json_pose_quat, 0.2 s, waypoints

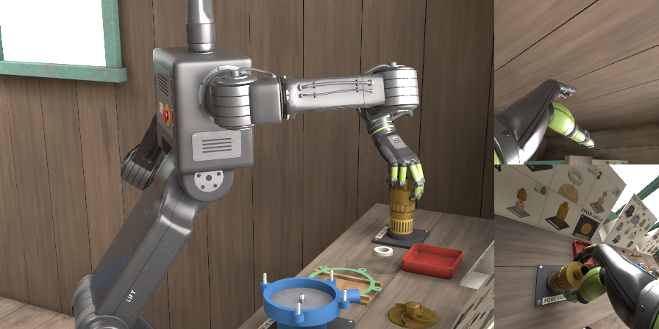R 479 -97 121, 1 1 -100, 26 -97 0, 62, tips 15 8 125, 24 85 126, 7 85 126, -10 40 66, -21 39 59. L 299 483 264, 81 -58 11, -59 -77 25, 96, tips 15 12 123, 21 -106 124, 4 -106 125, -13 -107 122, -28 -104 102. Base. Camera -317 -1534 641, 26 93 -27, 96 -28 -2
{"right": {"position": [0.479, -0.097, 0.121], "rotation": [0.003, -0.992, -0.129, -0.006], "gripper": 0.062, "thumb": [0.015, 0.008, 0.125], "index": [0.024, 0.085, 0.126], "middle": [0.007, 0.085, 0.126], "ring": [-0.010, 0.040, 0.066], "little": [-0.021, 0.039, 0.059]}, "left": {"position": [0.299, 0.483, 0.264], "rotation": [0.315, 0.657, -0.123, 0.674], "gripper": 0.096, "thumb": [0.015, 0.012, 0.123], "index": [0.021, -0.106, 0.124], "middle": [0.004, -0.106, 0.125], "ring": [-0.013, -0.107, 0.122], "little": [-0.028, -0.104, 0.102]}, "base": [0.000, 0.000, 0.000]}

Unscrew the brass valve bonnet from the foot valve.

{"right": {"position": [0.479, -0.099, 0.121], "rotation": [0.005, -0.991, -0.130, -0.006], "gripper": 0.056, "thumb": [0.015, 0.012, 0.125], "index": [0.024, 0.081, 0.126], "middle": [0.007, 0.080, 0.126], "little": [-0.021, 0.039, 0.060]}, "left": {"position": [0.299, 0.482, 0.265], "rotation": [0.315, 0.657, -0.124, 0.674]}}
